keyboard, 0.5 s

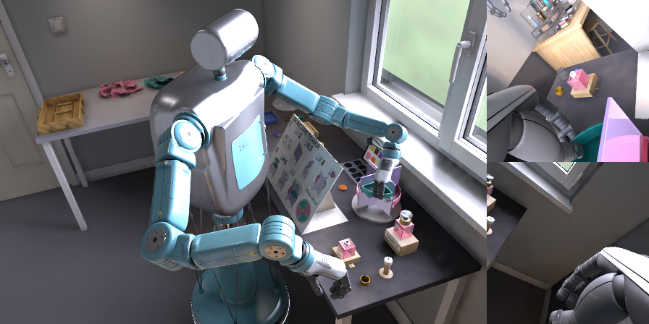R 124 781 559, 0 100 0, 100 0 -5, 15, tips 15 32 125, 21 62 125, 4 62 125. L 404 963 1082, -2 100 -1, 43 2 90, 0, tips 16 -39 125, 20 -55 125, 4 -54 126. Base. Camera 1844, -5 58 81, 100 8 0

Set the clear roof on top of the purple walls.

L> z14 thumb 0 7 0 index 0 -6 0 middle 0 -8 0
